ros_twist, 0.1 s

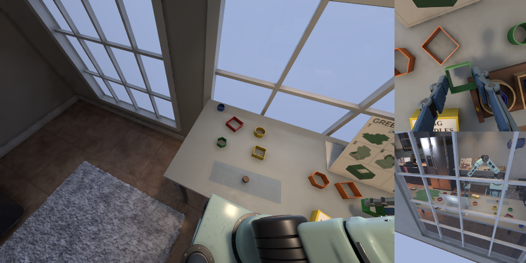R 339 -428 107, 12 0 -99, -5 -100 -1, 49. Base. Camera -14 165 710, 52 24 -82, 41 -91 0

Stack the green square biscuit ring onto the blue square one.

twist: {linear: {x: -0.116, y: -0.204, z: -0.002}, angular: {x: 0.00, y: 0.00, z: 0.00}}
gripper: {position: 0.038}
cmd_vel: {linear: {x: 0.000, y: 0.000}, angular: {z: 0.00}}
